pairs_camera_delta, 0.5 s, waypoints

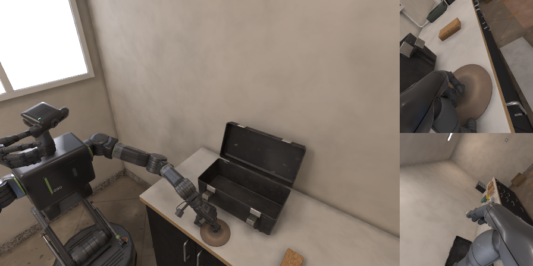R -490 15 645, 78 -42 47, 61 38 -69, 96, tips 15 -12 123, 21 106 124, 4 106 125, -13 107 122, -28 104 102. L 31 428 966, 0 85 53, -93 -19 31, 32, tips 16 -15 110, 15 -79 111, 6 -45 63, -10 -43 57, -22 -42 51. Camera 885, 1 -84 -54

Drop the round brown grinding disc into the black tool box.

R: position x=+0 y=+0 z=+0 rotation rx=-0.1 ry=+0.0 rz=+0.0 | L: position x=+0 y=-10 z=-6 rotation rx=+0.5 ry=+0.1 rz=-0.1 grip=-15 thumb thumb_x=+0 thumb_y=-10 thumb_z=-2 index index_x=+1 index_y=+9 index_z=-2 middle middle_x=+0 middle_y=+0 middle_z=+0 ring ring_x=+0 ring_y=+0 ring_z=+0 little little_x=+0 little_y=+0 little_z=+0
